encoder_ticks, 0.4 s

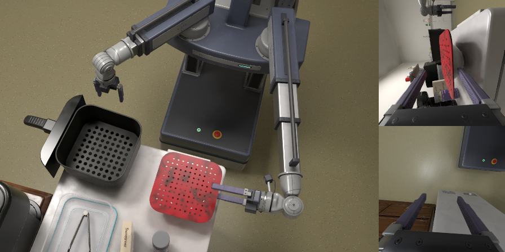R joints 36 7 7 0 -90 -36, 386 -412 745, 0 0 -100, 0 100 0, 80. L joints 12 126 157 81 -102 -2, 719 77 946, 0 -99 -16, 0 16 -99, 80. Torso joints 494. Camera 1125 7 2231, -43 -5 -90, -25 97 6
2454,7,7,2048,1024,1642,80,2185,126,157,2968,891,2026,80,494

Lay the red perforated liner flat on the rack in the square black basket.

2455,7,7,2048,1024,1642,80,2179,126,157,2968,895,2027,80,494
